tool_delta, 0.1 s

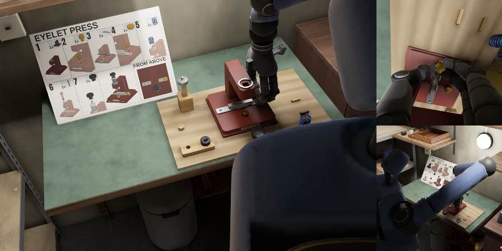R 148 867 950, 0 100 -1, 44 0 -90, 12, tips 0 -19 176, 15 17 177, -15 15 178. Base. Camera 932, -7 72 69, 100 9 0

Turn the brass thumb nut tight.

R500501499500500500488t500527486i500480492m500480491 B500500500
